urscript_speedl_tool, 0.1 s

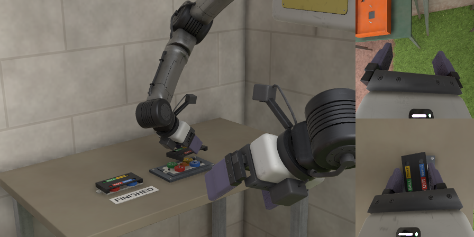R 16 492 1410, 51 68 53, 73 0 -69, 57. L 84 302 669, -58 65 49, 81 37 46, 94. Base. Camera 566, -1 28 96, 100 3 0

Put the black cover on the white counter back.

speedl(in_tool([-0.076, -0.014, -0.040, -0.27, -0.03, 0.25]), a=5) # right
rq_move(128) # right
speedl(in_tool([0.000, 0.000, 0.000, 0.00, 0.00, 0.00]), a=5) # left
rq_move(0) # left
set_base([0.000, 0.000, 0.00])
